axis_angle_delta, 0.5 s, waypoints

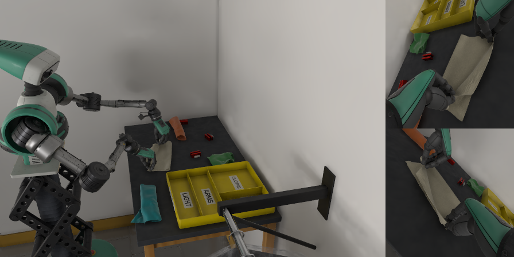R 460 68 23, 5 3 -100, 96 29 5, 0, tips 13 43 124, 23 50 125, 4 52 126, -13 47 122, -28 49 109. L 539 261 44, -19 18 -96, -68 68 26, 0, tips 13 -37 125, 20 -50 125, 3 -51 126, -12 -47 122, -27 -49 109. Base. Camera 407 -1528 1069, 16 87 -47, 98 -19 -3

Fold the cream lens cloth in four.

right thumb: 0.4 2.0 -0.9; index: -0.2 -1.2 -0.5; middle: 0.0 -0.8 -0.4; ring: 0.0 0.0 0.0; little: 0.1 0.1 0.0
left position: 1.0 -0.5 -1.3; rotation: 0.70 0.71 0.02 2.9; thumb: 0.4 -2.1 -0.8; index: 0.0 1.2 -0.5; middle: 0.1 0.5 -0.3; ring: 0.0 0.0 0.0; little: 0.0 -0.1 0.0
base: 0.0 0.0 0.0
